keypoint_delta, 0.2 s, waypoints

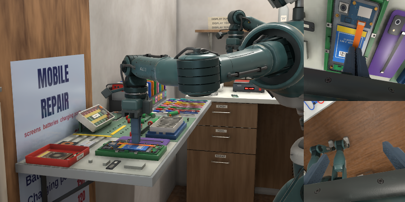R 361 129 1635, -1 100 0, 52 0 86, 110. L -47 288 1036, -1 100 0, 28 1 96, 2. Base. Camera 1230, 0 17 99, 100 1 0

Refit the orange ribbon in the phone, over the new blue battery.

R498500501503501498503500498 L500509499501499507499499498 B500500500
